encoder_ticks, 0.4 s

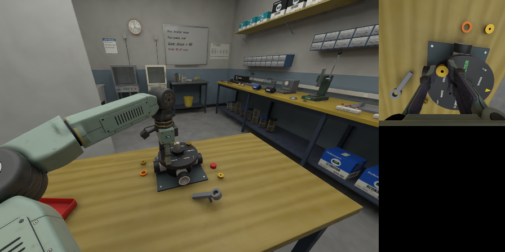R joints -36 118 77 98 60 98 -153, 664 -162 121, 0 0 -100, 100 -8 0, 24. Torso joints 566. Base. Camera 238 -42 468, 80 -42 -43, -46 -89 0
1643,3391,2921,3164,2734,3159,304,24,566,0,0,2048

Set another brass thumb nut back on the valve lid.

1642,3388,2924,3168,2737,3155,304,19,566,0,0,2048
